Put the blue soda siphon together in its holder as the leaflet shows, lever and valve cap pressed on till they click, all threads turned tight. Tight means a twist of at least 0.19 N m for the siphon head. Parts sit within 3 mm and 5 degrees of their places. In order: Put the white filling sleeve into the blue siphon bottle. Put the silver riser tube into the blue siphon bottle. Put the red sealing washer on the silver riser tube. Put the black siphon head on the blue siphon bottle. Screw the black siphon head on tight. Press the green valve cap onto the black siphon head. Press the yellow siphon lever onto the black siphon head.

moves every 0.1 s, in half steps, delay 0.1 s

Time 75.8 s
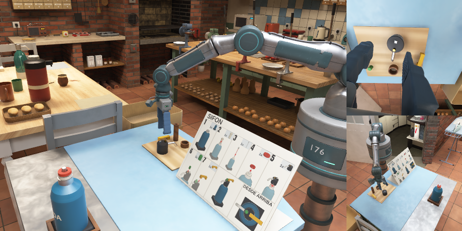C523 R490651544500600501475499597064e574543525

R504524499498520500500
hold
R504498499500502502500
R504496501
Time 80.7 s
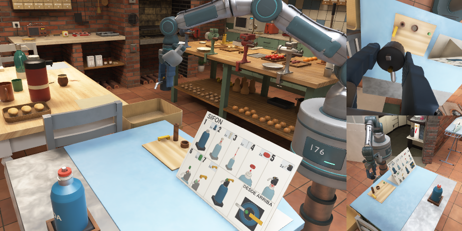C523 R497598551500600500556500417052e587509526

B505511498
B509520496
B513528495
B517536493
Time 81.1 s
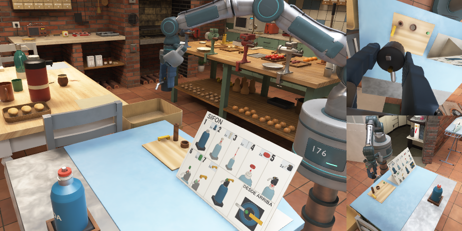C523 R499598548500600500555499417052e589509522

B520542492
B522548490
B525554489
B527558489
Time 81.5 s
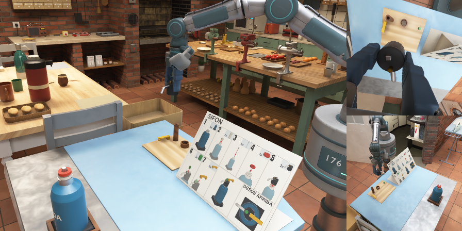C523 R506598533500600500553500415052e595509505

B528561489
B529563488
B530564487
B530564487
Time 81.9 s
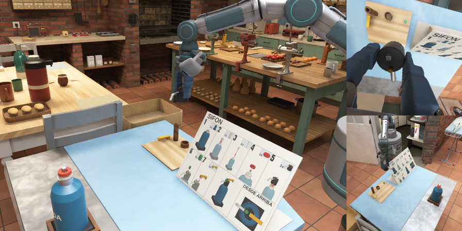C523 R516598512500600500550500414052e604509481

B530563488
B529560489
B527557489
B524553490
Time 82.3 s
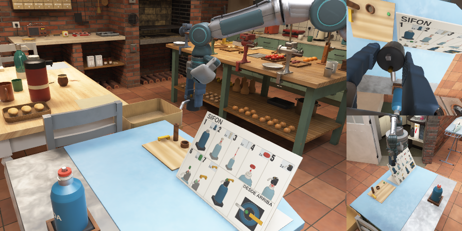C523 R526598486500600500547500412052e614509450

B521547491
B519540492
B516533493
B512526495
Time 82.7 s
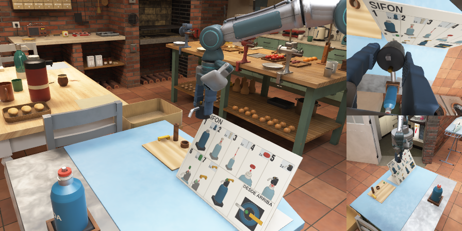C523 R532598472500600500544500410052e618509436

B508518497
B504510498
B503503499
B506501499
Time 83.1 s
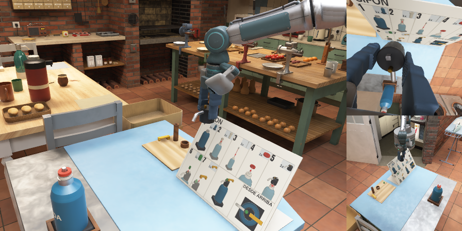C523 R535598465500600500543500410052e620510428

B512501498
B518501497
B525502496
B531503494
